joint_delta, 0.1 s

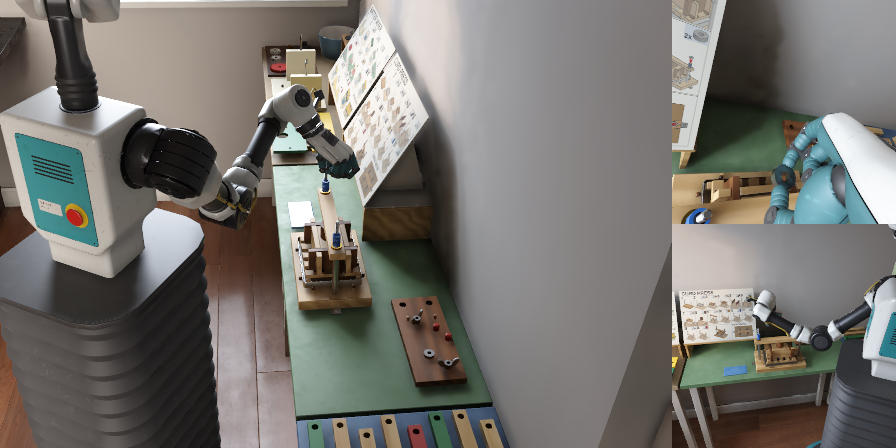R joints 39 -11 74 -49 -107 81, 546 -256 252, 7 -1 -100, -1 -100 1, 9, tips 18 30 107, 18 63 108, 6 45 63, -10 42 56, -22 42 51. Torso joints 440. Base. Camera -898 -841 1195, 76 31 -57, 40 -92 3

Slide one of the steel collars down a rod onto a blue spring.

R567471370499526568491t501503498i501495498m500500500r500500501l500500500 B500500500
